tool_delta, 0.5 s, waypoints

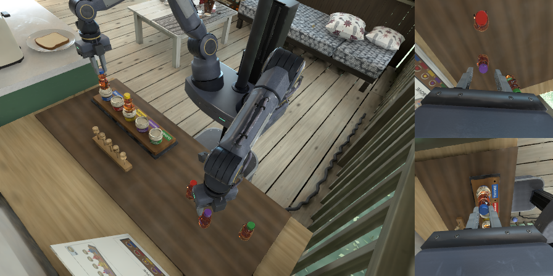R -341 609 829, 8 99 -7, 68 0 73, 21. L 96 674 309, 0 100 0, 95 0 33, 50. Base. Camera 1577, 10 75 65, 99 -13 0

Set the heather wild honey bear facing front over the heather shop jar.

R497500502500500500495 L500500500500500500500 B500500500
